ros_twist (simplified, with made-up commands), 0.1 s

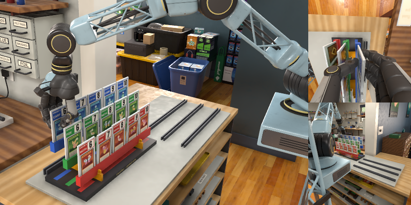R 768 521 246, 11 -2 -99, 99 -10 11, 0, tips 0 -13 175, 30 10 178, 0 11 178, -30 12 178. Base. Camera 92 1245 743, 39 -83 -40, -89 -45 5

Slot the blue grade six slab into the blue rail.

twist: {linear: {x: 0.000, y: 0.000, z: 0.000}, angular: {x: 0.00, y: 0.00, z: 0.00}}
gripper: {position: 0.002}
thumb: {thumb_x: 0.000, thumb_y: -0.012, thumb_z: 0.002}
index: {index_x: 0.000, index_y: 0.015, index_z: 0.003}
middle: {middle_x: 0.000, middle_y: 0.015, middle_z: 0.003}
ring: {ring_x: 0.000, ring_y: 0.015, ring_z: 0.003}
cmd_vel: {linear: {x: 0.000, y: 0.000}, angular: {z: 0.00}}
